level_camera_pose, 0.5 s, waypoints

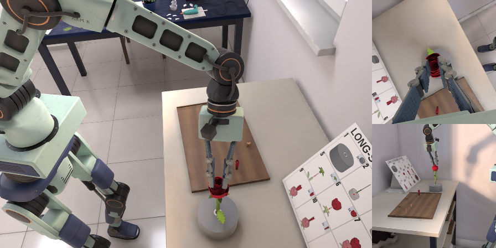R 36 591 365, -6 93 -38, -99 0 15, 19. Base. Camera 1629, -6 73 68, 100 8 0
R509648341494593462401500515019 B500500500

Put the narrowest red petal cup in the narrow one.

R509648341494593463401500515032
